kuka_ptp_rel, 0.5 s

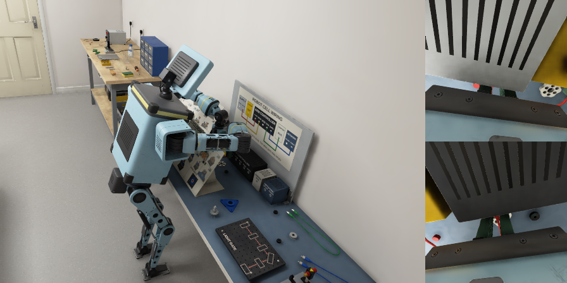R joints 108 22 -105 92 89 -75 69, 484 -83 60, -1 0 -100, 0 -100 0, 13. L joints 108 21 -106 89 -90 76 -113, 494 88 60, -1 2 -100, -1 -100 -2, 13. Torso joints 468. Base. Camera -509 -1419 1156, 46 72 -52, 87 -48 12

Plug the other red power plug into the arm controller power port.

R: PTP_REL {A1 0.76, A2 0.85, A3 -1.28, A4 3.53, A5 -0.27, A6 0.97, A7 2.63}
R: GRIP(0.5)
L: PTP_REL {A1 0.20, A2 0.94, A3 -0.30, A4 3.33, A5 -0.68, A6 -0.20, A7 2.45}
L: GRIP(0.0)
SET_torso({t1 1.4})
SET_base({forward 0.7, left 0.0, turn_left 0.00})
